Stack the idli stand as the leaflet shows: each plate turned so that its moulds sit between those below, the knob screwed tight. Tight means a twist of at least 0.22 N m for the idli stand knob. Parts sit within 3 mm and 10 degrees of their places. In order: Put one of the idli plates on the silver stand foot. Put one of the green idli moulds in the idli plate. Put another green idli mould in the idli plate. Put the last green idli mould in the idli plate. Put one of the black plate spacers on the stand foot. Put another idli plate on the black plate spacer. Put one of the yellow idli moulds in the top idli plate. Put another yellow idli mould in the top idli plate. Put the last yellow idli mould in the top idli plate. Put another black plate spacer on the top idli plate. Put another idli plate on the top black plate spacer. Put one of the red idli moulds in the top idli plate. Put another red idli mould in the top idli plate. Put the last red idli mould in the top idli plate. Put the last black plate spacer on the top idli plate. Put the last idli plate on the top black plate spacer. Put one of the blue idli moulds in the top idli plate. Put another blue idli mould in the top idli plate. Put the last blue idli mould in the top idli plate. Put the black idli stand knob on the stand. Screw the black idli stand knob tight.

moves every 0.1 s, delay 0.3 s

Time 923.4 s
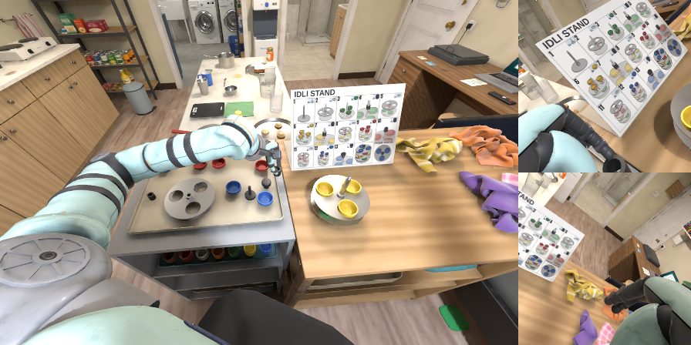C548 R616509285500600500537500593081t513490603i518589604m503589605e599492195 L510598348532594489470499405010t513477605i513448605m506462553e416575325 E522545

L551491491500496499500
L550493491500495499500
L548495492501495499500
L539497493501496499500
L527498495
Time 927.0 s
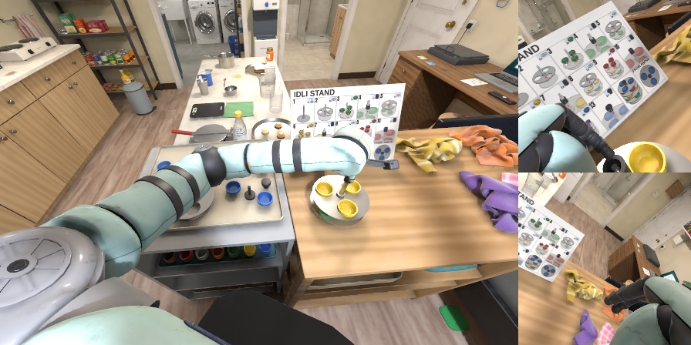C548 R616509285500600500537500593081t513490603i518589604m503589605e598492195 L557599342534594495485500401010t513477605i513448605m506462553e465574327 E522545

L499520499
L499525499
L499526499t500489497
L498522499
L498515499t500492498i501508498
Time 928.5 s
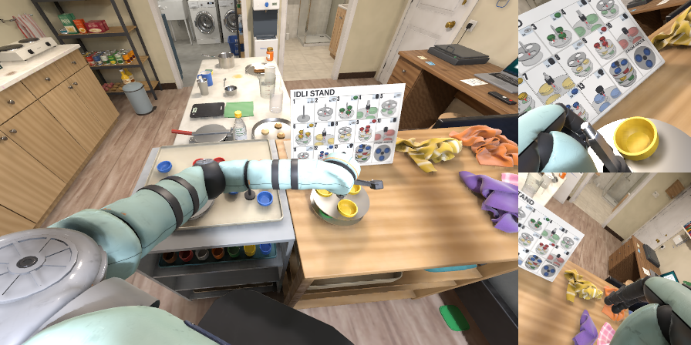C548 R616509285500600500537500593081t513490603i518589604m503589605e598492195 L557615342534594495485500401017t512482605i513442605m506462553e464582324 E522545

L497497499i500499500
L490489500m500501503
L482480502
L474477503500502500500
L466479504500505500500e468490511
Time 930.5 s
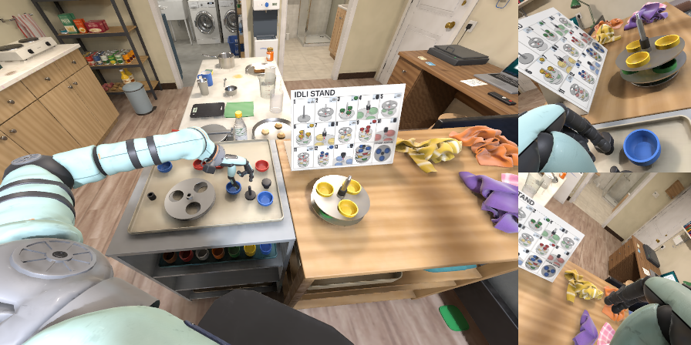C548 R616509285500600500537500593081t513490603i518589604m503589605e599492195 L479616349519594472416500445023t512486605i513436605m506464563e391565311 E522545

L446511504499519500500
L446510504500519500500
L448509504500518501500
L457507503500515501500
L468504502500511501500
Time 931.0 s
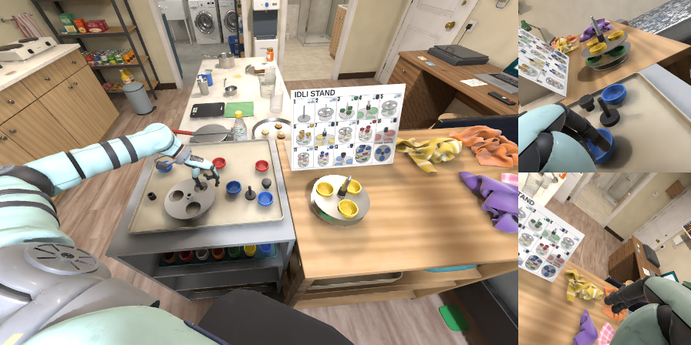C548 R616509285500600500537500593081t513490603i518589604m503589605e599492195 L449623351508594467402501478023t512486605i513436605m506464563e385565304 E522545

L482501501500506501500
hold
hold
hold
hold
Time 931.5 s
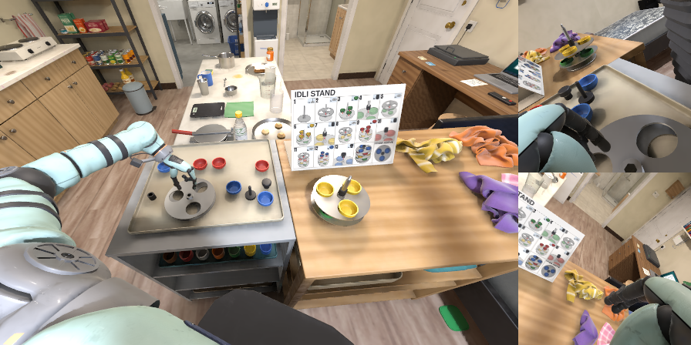C548 R616509285500600500537500593081t513490603i518589604m503589605e599492195 L431626353501594466400500498023t512486605i513436605m506464563e385566304 E522545

hold
L501499499
hold
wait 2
L501507495
L501514492t500497500i500503500
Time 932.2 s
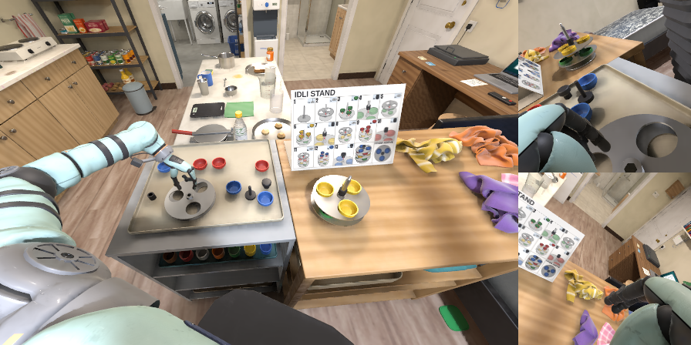C548 R616509285500600500537500593081t513490603i518589604m503589605e599492195 L432626353501594466400500498023t512486605i513436605m506464563e385566304 E522545

L501515493t500496500m500500499
L501513494t501491499i501508499m500500498
L500507496t500496500i500504500m499500500
Lt500496500i500504500
L501499499t500497500i500503500m500500501
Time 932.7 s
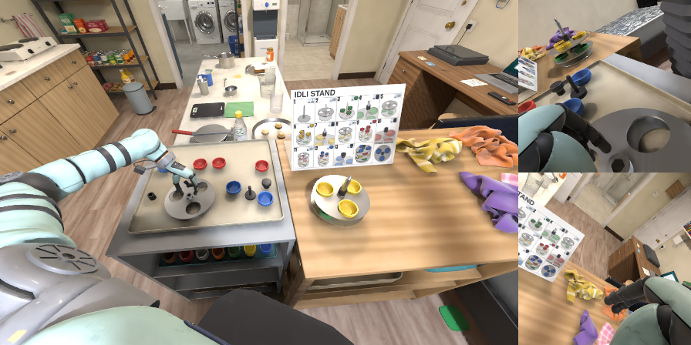C548 R616509285500600500537500593081t513490603i518589604m503589605e599492195 L432632351501594466400500498019t512483605i513439605m506464562e385569303 E522545

Lt500496500i500504500
Lt500495500i500504500
Li499500500
Lt499498499i500502499
L500500499t500491497i501509497m500500498
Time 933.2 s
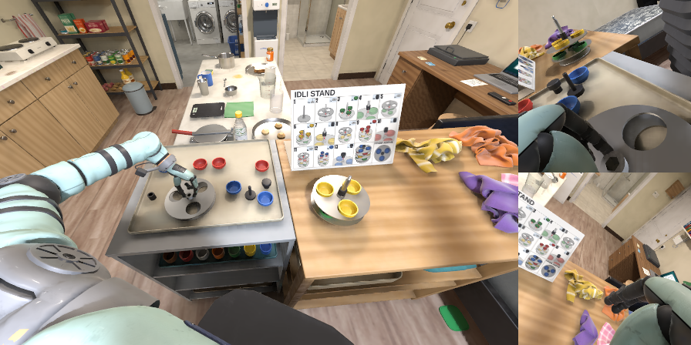C548 R616509285500600500537500593081t513490603i518589604m503589605e599492195 L432633350500594466400500498011t513478605i513444605m505464562e385570303 E522545

Lt501485495i503516495m500500497
Lt501483495i503517495
L500497499m500500497
L501486499m500500497
L505474499t501489497i501511497
L519468497500497500500t501494498i500506498m500500497
L533466496500494500500t501493498i500507498
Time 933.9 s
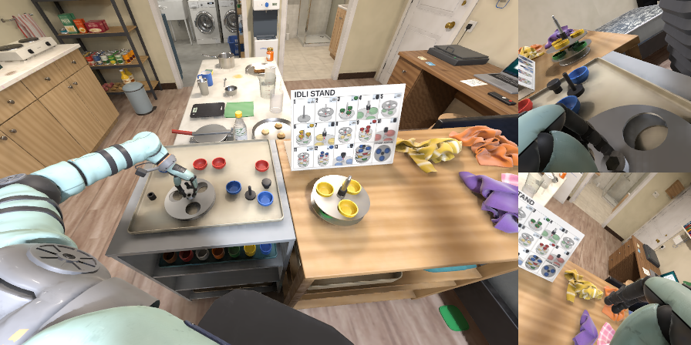C548 R616509285500600500537500593081t513490603i518589604m503589605e599492195 L432633350500594466400500498008t513475604i514446605m506464559e385570303 E522545

L541470496500493499500t501491498i501509497m500500497
L546475496500492499500t501489497i501511497
L548478496500492499500t501487496i502513496
L549480496500492499500t501485495i502514495m500499499
L549481495500492499500t501484495i502516495m500499499
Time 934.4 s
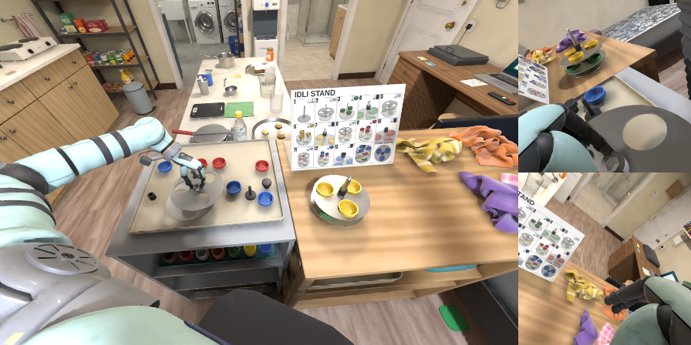C548 R616509285500600500537500593081t513490603i518589604m503589605e599492195 L445618349503594466400500491009t513476604i513446605m506464555e384562304 E522545

L549482495500492499500i502516494
L549482495500492500500t502484495
L550483495500492499500
L551484495500492499500
L550484495500492499500
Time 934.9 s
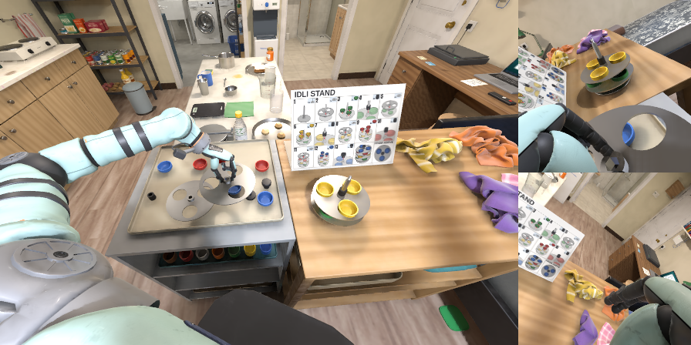C548 R616509285500600500537500593081t513490603i518589604m503589605e599492195 L472608347508594467403500476008t513475604i513446605m506463553e390563311 E522545

L550485495501492499500
L550486495501492499500
L551486495500492500500
L551487495500492500500
L551489496501492499500
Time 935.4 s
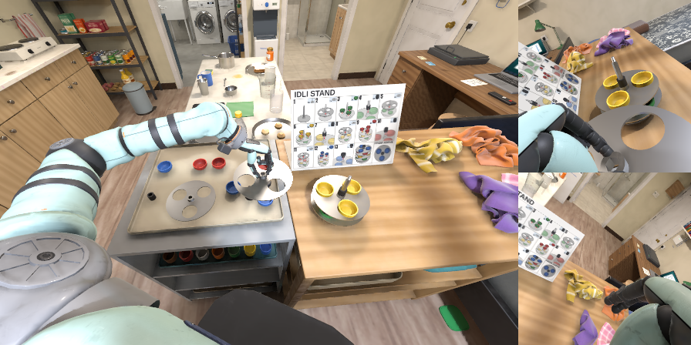C548 R616509285500600500537500593081t513490603i518589604m503589605e599492195 L499600345513594468407500462008t513476604i513447605m506463553e405564322 E522545

L551490495501492499500
L551491495501492499500
L551493495501492500500
L550496495501492500500
L548498496501492499500
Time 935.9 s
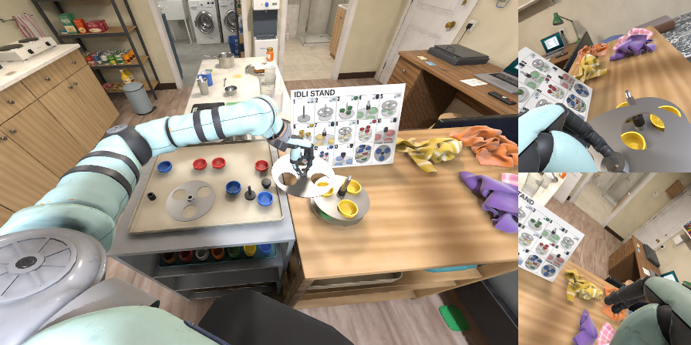C548 R616509285500600500537500593081t513490603i518589604m503589605e599492195 L528595343517594470414500449008t513476604i513447605m506463553e427563332 E522545

L539500496501493499500
L528501497501495499500
L514500498
L503499499
hold
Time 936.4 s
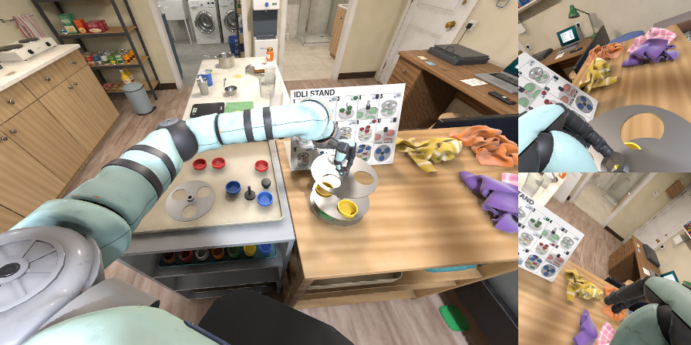C548 R616509285500600500537500593081t513490603i518589604m503589605e598492195 L554594341521594473422500438008t514476604i513447605m506463553e452561333 E522545

hold
hold
hold
L499499499501501500500
L499500500502503501500
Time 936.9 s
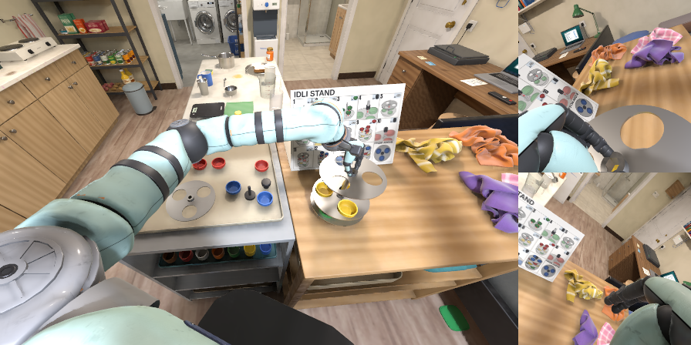C548 R615509285500600500537500593081t513490603i518589604m503589605e599492195 L558594341522594474423501436008t514476604i513447605m506463553e456562333 E522545

L499501500502504501500
L499502500502504501500
L498503500
L498503499501501500500
L499503499
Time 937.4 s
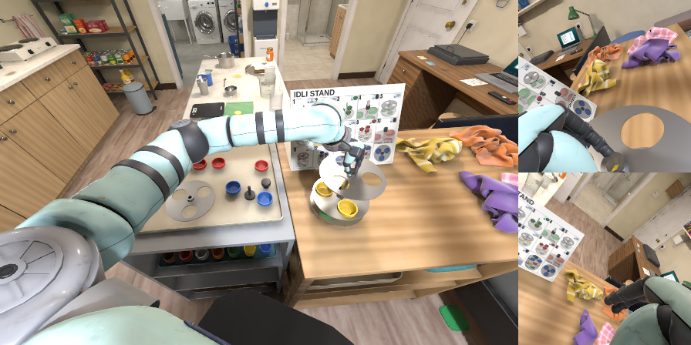C548 R616509285500600500537500593081t513490603i518589604m503589605e599492195 L558595341520595475421501439008t514476604i513447605m506463553e456562333 E522545

L499504499
L498504499
L498503499
L498503500
L498504500
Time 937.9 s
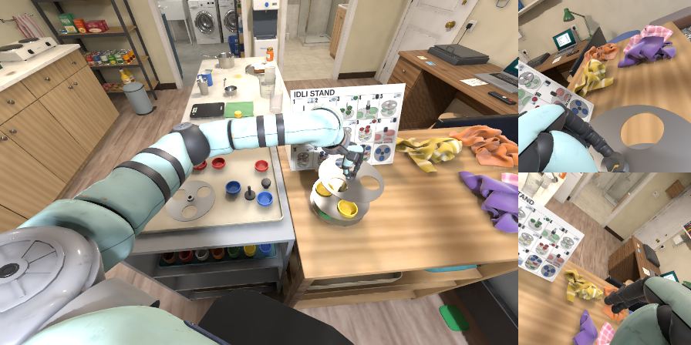C548 R616509285500600500537500593081t513490603i518589604m503589605e599492195 L558598341519595476419502441008t514476604i513447605m506463553e457563332 E522545

L499504499t500484495
L499502499
hold
hold
hold
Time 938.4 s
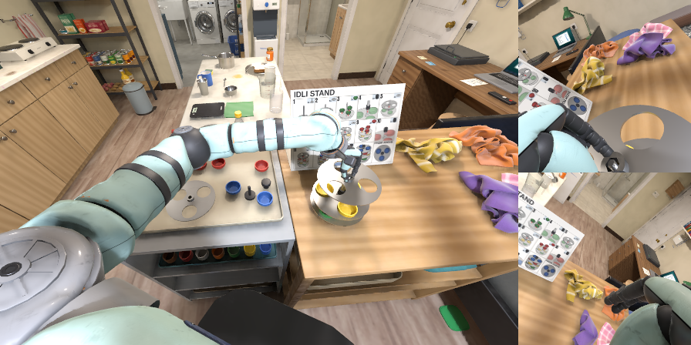C548 R616509285500600500537500593081t513490603i518589604m503589605e599492195 L558601342519595476419502441008t513476604i513447605m506463553e456565332 E522545

hold
hold
L498498500
hold
L498498499
hold
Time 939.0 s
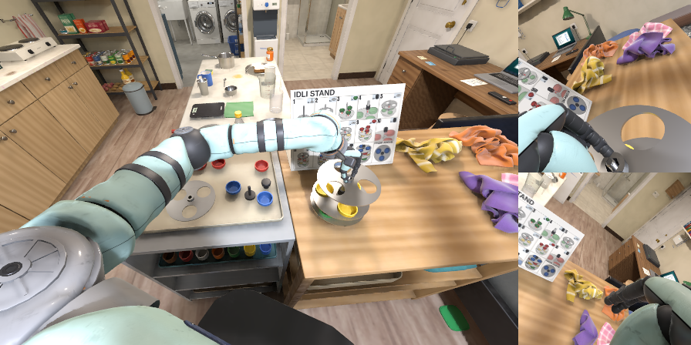C548 R616509285500600500537500593081t513490603i518589604m503589605e599492195 L558602342519595476419502441008t513476604i513447605m506463553e456565332 E522545

hold
L498510500
L498521500
L498522499
L498517499t501488496i502512496
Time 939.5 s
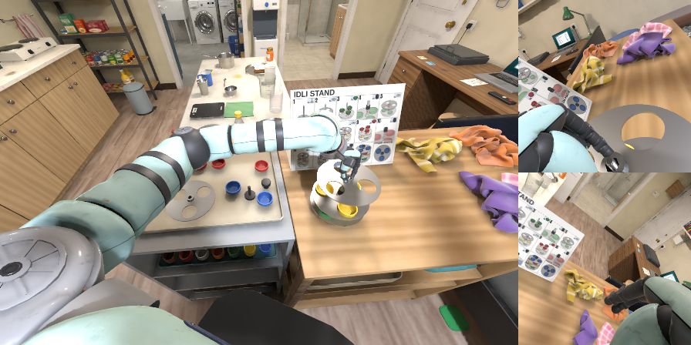C548 R616509285500600500537500593081t513490603i518589604m503589605e598492195 L558602342519595476419502441008t513476604i513447605m506463553e456566332 E522545

L498509500t501496499i501504499
Lt500501500i500499500
L498499499t500501500i500499500
Lt500502500i500498500
Lt500502500i500498500
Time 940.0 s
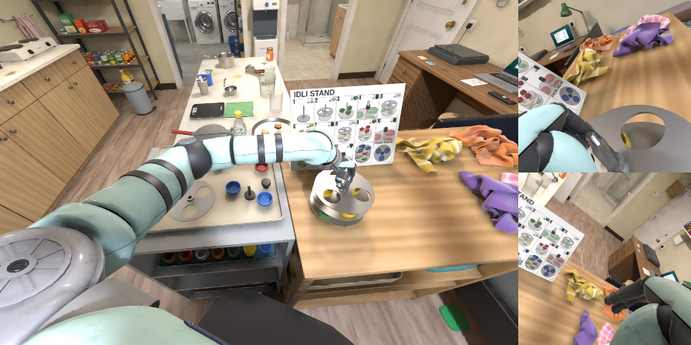C548 R616509285500600500537500593081t513490603i518589604m503589605e598492195 L558612342519595476419502441009t513476604i513446605m506463553e456571330 E522545

Lt500506500i500495500m500500501
Lt500507500i500493500m500501505
Lm500501506
Lm500501506
L498497500m500500505
L494489506
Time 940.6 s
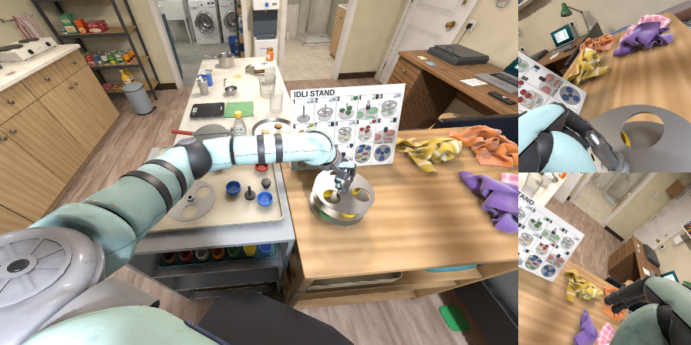C548 R616509285500600500537500593081t513490603i518589604m503589605e599492195 L558612342519595476419502441017t513482604i513440605m506463554e456571330 E522545

L489480512
L482477516
L475478518t500503500i500497500
L463486518501499501500t500509500i500491500
L453494518502498502500t500514500i500486500
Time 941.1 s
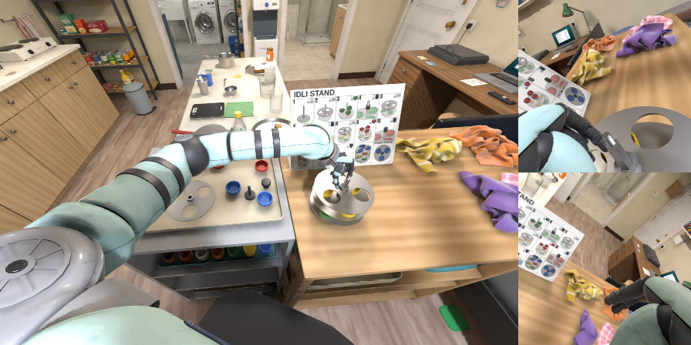C548 R616509285500600500537500593081t513490603i518589604m503589605e598492195 L555608345519595476419502441022t513485604i513437605m506464562e454569331 E522545

L449500517503497503500t500516500i500485500
L448503516503497503500
L448506516502497503500
L449508517502497503500
L449509517503497503500
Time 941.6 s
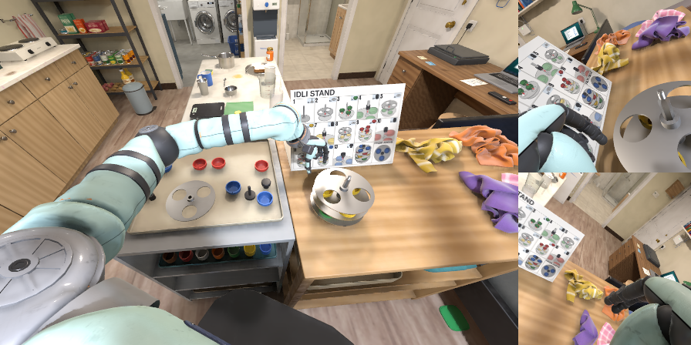C548 R616509285500600500537500593081t513490603i518589604m503589605e599492195 L535603355518596480421502439040t513497604i513424605m506464562e436565333 E522545

L449510516503497503500
L450511515502497503500
L450511516502497503500
L450511516503497503500
L450511516503497503500
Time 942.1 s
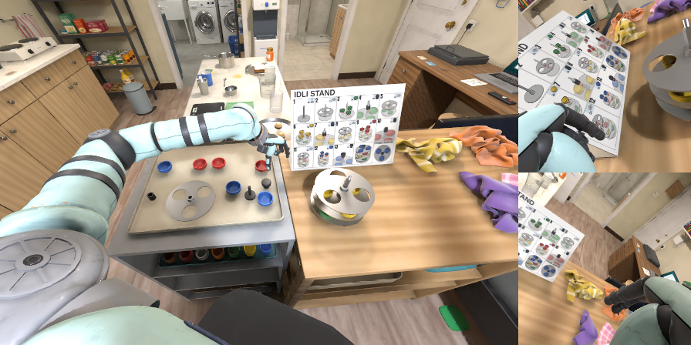C548 R616509285500600500537500593081t513490603i518589604m503589605e599492195 L507607364514598486425502434049t513503604i513419605m506464562e414563327 E522545

L451511516502496503500
L451511517502496503500
L451511517503497503500
L451510516503497504500
L451510516503497504500
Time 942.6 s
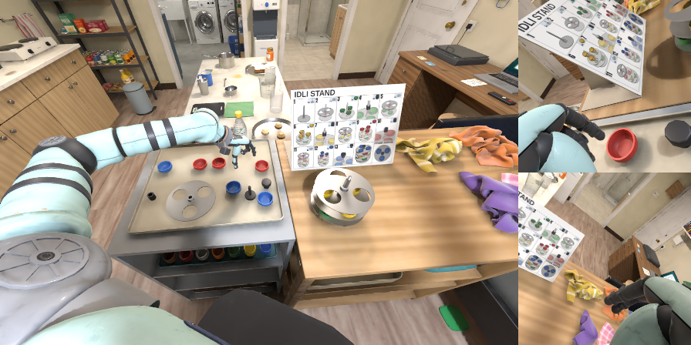C548 R616509285500600500537500593081t513490603i518589604m503589605e599492195 L479614374510599491429501430049t513503604i513419605m506464562e399561319 E522545

L451510516503497503500
L451509516502497503500
L453507516502497503500
L461505513502497503500
L471503509502497502500
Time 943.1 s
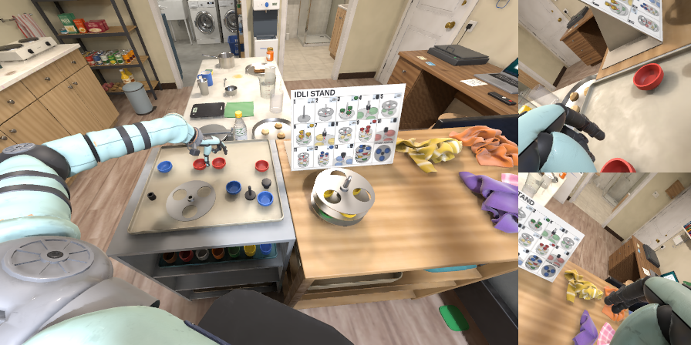C548 R616509285500600500537500593081t513490603i518589604m503589605e599492195 L451621384504600497433500426049t513503604i513419605m506464562e390560312 E522545

L485500505
hold
L500498499500500501500
hold
hold
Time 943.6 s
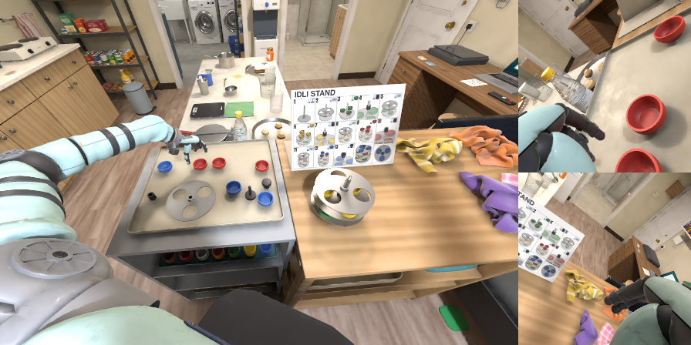C548 R616509285500600500537500593081t513490603i518589604m503589605e599492195 L433624390501600500436500423049t513503604i513419605m506464562e388561309 E522545

hold
hold
L501498499
L502498499
hold
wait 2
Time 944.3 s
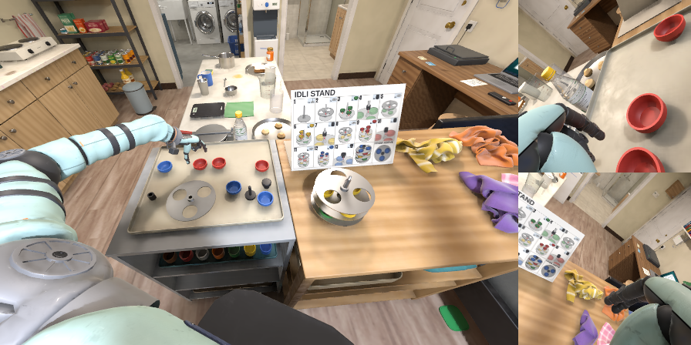C548 R616509285500600500537500593081t513490603i518589604m503589605e599492195 L433624390500600500437500423049t513503604i513419605m506464562e388560309 E522545

Li500499500m500500501
Lt500501500i502497500m499499510
Lt500504500i505495500m498488530
Lt500506499i506494499m499469540
Lt500506499i505495499m500451533
Lm501460516
Lm501475502
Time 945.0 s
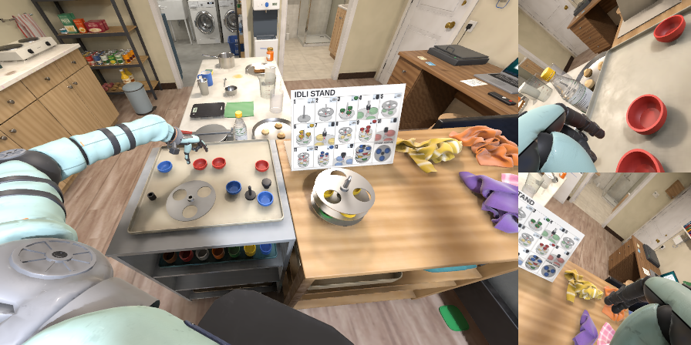C548 R616509285500600500537500593081t513490603i518589604m503589605e599492195 L433624390500600500436500423053t513505604i515416605m505463573e388560310 E522545

Lm501488500
Lm501493500
L500505498t500495501i501505501m501504500
L500515498m500504500
L499520498501500500500t500492501i500509501m500509500
